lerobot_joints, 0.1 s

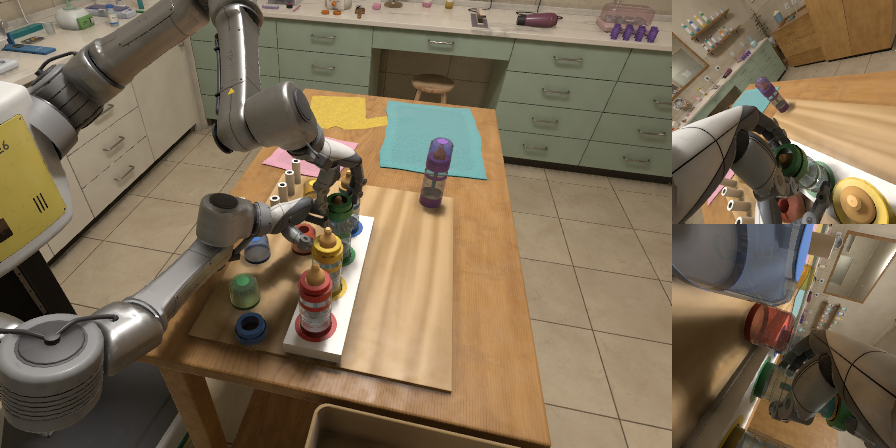R joints 79 15 -87 94 0 -52 17, 664 237 931, 92 2 -39, -3 100 0, 48, tips 13 18 134, 25 82 135, 6 82 135, -11 81 131. L joints 118 55 -113 109 88 -87 133, 669 239 1030, 0 0 -100, -46 -89 0, 47, tips 13 -18 134, 26 -81 135, 7 -81 135, -11 -47 60. Torso joints 625. Base. Camera 858 -357 1499, -24 73 -64, 94 33 2
{"right_j1.pos": 79.1, "right_j2.pos": 15.5, "right_j3.pos": -87.4, "right_j4.pos": 93.9, "right_j5.pos": 0.4, "right_j6.pos": -52.3, "right_j7.pos": 17.5, "right_grip.pos": 46, "right_thumb_x.pos": 13.2, "right_thumb_y.pos": 17.9, "right_thumb_z.pos": 134.0, "right_index_x.pos": 24.7, "right_index_y.pos": 82.2, "right_index_z.pos": 135.5, "right_middle_x.pos": 6.3, "right_middle_y.pos": 81.7, "right_middle_z.pos": 135.4, "right_ring_x.pos": -10.9, "right_ring_y.pos": 81.0, "right_ring_z.pos": 131.4, "left_j1.pos": 118.3, "left_j2.pos": 54.7, "left_j3.pos": -112.8, "left_j4.pos": 108.8, "left_j5.pos": 88.0, "left_j6.pos": -87.5, "left_j7.pos": 132.8, "left_grip.pos": 46, "left_thumb_x.pos": 13.2, "left_thumb_y.pos": -17.7, "left_thumb_z.pos": 133.9, "left_index_x.pos": 26.0, "left_index_y.pos": -81.2, "left_index_z.pos": 135.3, "left_middle_x.pos": 7.2, "left_middle_y.pos": -81.1, "left_middle_z.pos": 135.3, "left_ring_x.pos": -10.7, "left_ring_y.pos": -46.6, "left_ring_z.pos": 60.3, "t1.pos": 625.3, "forward.pos": 0.0, "left.pos": 0.0, "turn_left.pos": 0.0}

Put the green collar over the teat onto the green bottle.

{"right_j1.pos": 79.1, "right_j2.pos": 15.5, "right_j3.pos": -87.4, "right_j4.pos": 93.8, "right_j5.pos": 0.3, "right_j6.pos": -52.2, "right_j7.pos": 17.5, "right_grip.pos": 32, "right_thumb_x.pos": 14.8, "right_thumb_y.pos": 41.2, "right_thumb_z.pos": 129.0, "right_index_x.pos": 23.6, "right_index_y.pos": 69.5, "right_index_z.pos": 133.4, "right_middle_x.pos": 6.2, "right_middle_y.pos": 74.2, "right_middle_z.pos": 134.0, "right_ring_x.pos": -10.8, "right_ring_y.pos": 77.6, "right_ring_z.pos": 130.7, "left_j1.pos": 117.4, "left_j2.pos": 54.5, "left_j3.pos": -113.0, "left_j4.pos": 109.3, "left_j5.pos": 87.2, "left_j6.pos": -86.9, "left_j7.pos": 133.9, "left_grip.pos": 31, "left_thumb_x.pos": 15.2, "left_thumb_y.pos": -41.6, "left_thumb_z.pos": 128.9, "left_index_x.pos": 24.5, "left_index_y.pos": -69.4, "left_index_z.pos": 133.1, "left_middle_x.pos": 6.7, "left_middle_y.pos": -69.7, "left_middle_z.pos": 132.5, "left_ring_x.pos": -10.7, "left_ring_y.pos": -46.6, "left_ring_z.pos": 60.3, "t1.pos": 625.3, "forward.pos": 0.0, "left.pos": 0.0, "turn_left.pos": 0.0}
